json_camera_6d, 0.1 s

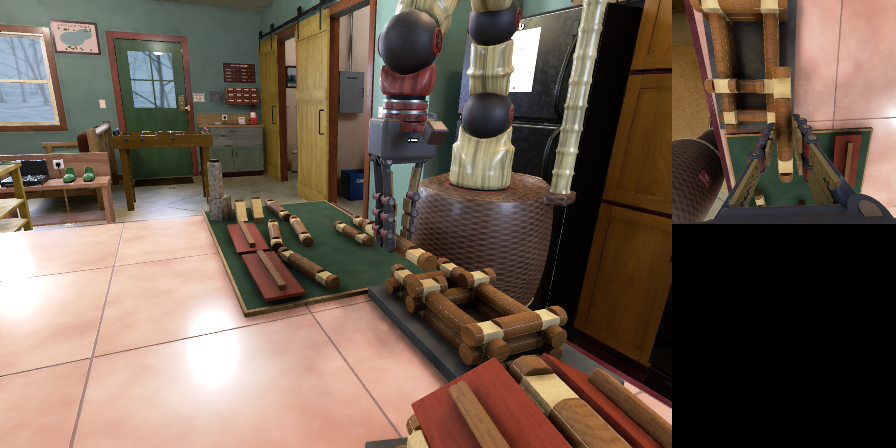R 95 18 627, -2 95 30, -92 10 -38, 24. Camera 331, 1 -95 -30
{"arm": {"position": [0.095, 0.018, 0.627], "rotation": [0.396, 0.287, -0.872, -0.918, 0.102, -0.383], "gripper": 0.024}}

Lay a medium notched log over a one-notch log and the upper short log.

{"arm": {"position": [0.121, 0.027, 0.583], "rotation": [0.378, 0.283, -0.882, -0.926, 0.098, -0.365], "gripper": 0.000}}
